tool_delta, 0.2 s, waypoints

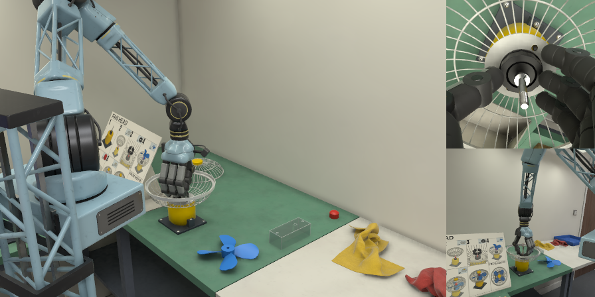R -151 680 1447, -1 100 -4, -40 -4 -91, 38, tips 0 -31 175, 30 30 178, 0 30 177, -30 30 178. Base. Camera 807, -1 35 94, 100 2 0

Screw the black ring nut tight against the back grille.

R499501505500500499498t500501501i500498500m500499500r500498501
